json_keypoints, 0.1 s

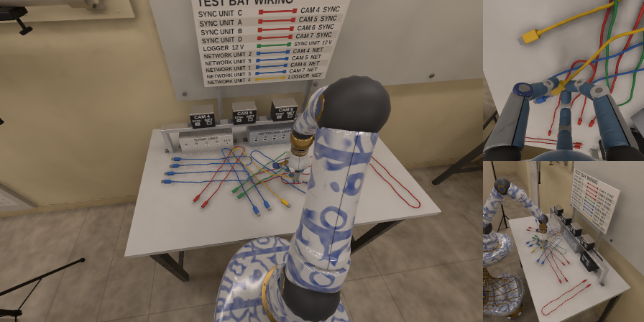R 449 -137 869, -4 -8 -100, 96 -26 -2, 9, tips 0 -17 147, 8 7 144, -5 8 144. Base. Head -8 50. Camera 16 140 1524, 64 -9 -77, -14 -99 0
{"arm": {"points": [454.0, -127.5, 988.0, 434.9, -132.8, 868.8, 462.5, -140.4, 868.2], "thumb": [0.0, -16.6, 146.8], "index": [8.0, 7.2, 144.0], "middle": [-5.2, 8.0, 144.1]}, "base": [0.0, 0.0, 0.000], "head": [-0.140, 0.872]}

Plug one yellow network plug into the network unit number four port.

{"arm": {"points": [470.2, -138.0, 991.2, 455.7, -142.0, 871.3, 483.5, -141.9, 871.2], "thumb": [0.0, 6.3, 133.9], "index": [-11.8, -6.8, 129.1], "middle": [13.8, -8.0, 128.2]}}
